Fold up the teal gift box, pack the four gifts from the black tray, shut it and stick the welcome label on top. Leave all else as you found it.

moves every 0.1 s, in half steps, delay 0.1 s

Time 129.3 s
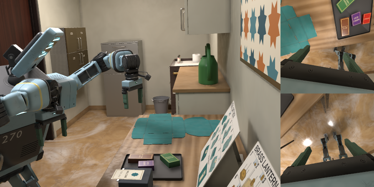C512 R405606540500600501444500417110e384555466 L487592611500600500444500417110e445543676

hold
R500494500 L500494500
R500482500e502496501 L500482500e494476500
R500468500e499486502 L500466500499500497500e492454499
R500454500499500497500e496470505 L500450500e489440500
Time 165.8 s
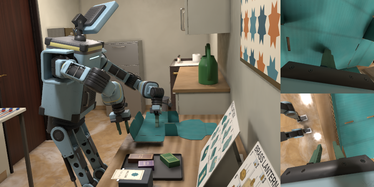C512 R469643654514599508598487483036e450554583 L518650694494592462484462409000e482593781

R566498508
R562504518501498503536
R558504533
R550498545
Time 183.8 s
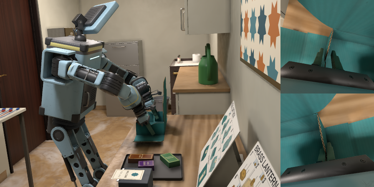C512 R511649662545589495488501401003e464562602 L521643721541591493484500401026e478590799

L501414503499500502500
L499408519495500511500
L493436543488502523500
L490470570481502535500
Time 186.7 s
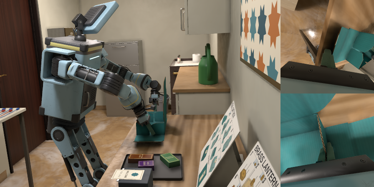C512 R511649662545589495488501401003e464562602 L519649763493583445489444418000e458581829

L493502454
L494502452
L491500444499502502500
L491482444493502501500e514502488
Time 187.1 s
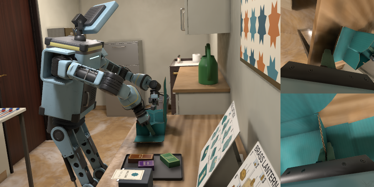C512 R511649661545589495487501401003e463562602 L518647754493583445489444418000e459583827

L499452461488500502500
L497436466486498503500
L496440459482500501500
L495454450480500502500
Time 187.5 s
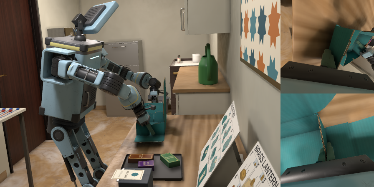C512 R511649662545589495488501401003e463562602 L517639745492579439490439422000e461582826

L494470448477500503518
L493490449477500503500
L494502452481500503540
L495502455493500501528
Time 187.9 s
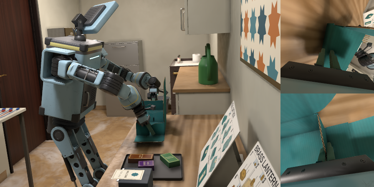C512 R511649662545589495488501401003e463562602 L515631734491567426491425434023e461585824

L495498456506500500529
L495492456518500499500
L495492456524500495500
L493502454521500487500
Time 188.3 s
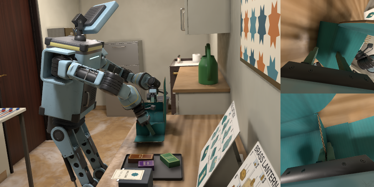C512 R511649662545589495488501401003e463562602 L514630725491571431491430429059e465587820

L491512450519500480500
L491520466525500478500
L495522485532498481496
L500524500534496482500
